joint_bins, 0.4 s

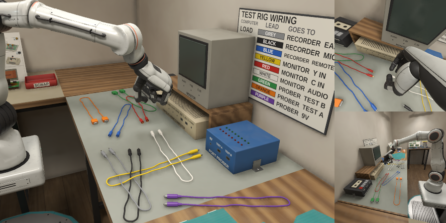R joints 31 7 97 11 68 -48, 587 -167 117, -11 32 -94, 98 -12 -15, 5, tips 25 47 154, 25 85 156, 9 62 105, -14 57 94, -30 55 85. Torso joints 355. Base. Camera 223 -1093 519, 39 83 -40, 90 -43 0

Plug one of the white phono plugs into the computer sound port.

132 133 125 130 128 123 10 128 128 128 128 128 128 128 128 128 128 128 128 128 128 128 128 128 128 128
